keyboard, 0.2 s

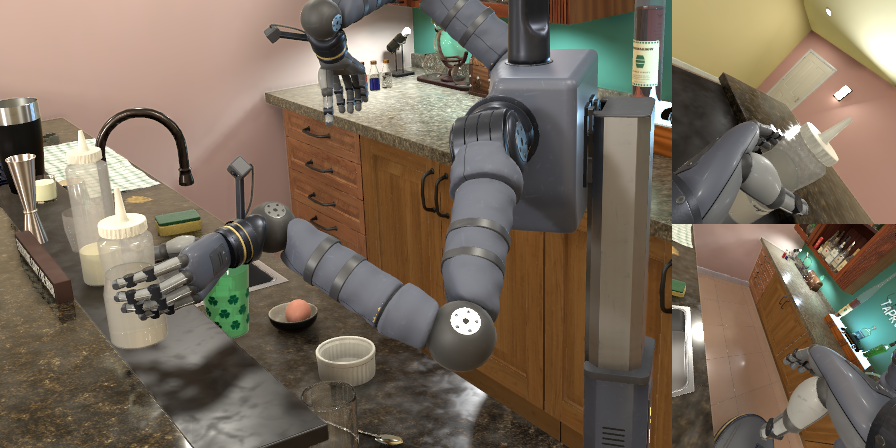R -26 400 1781, 0 100 0, 28 0 96, 93, tips 15 -7 124, 21 101 125, 4 101 125, -12 102 122, -28 101 104. L -306 448 1138, -99 10 -11, -11 0 99, 92, tips 15 7 124, 21 -101 125, 4 -101 125, -12 -101 122, -28 -100 104. Camera 1748, -2 33 94, 100 7 0

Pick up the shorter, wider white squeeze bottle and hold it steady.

L> a1
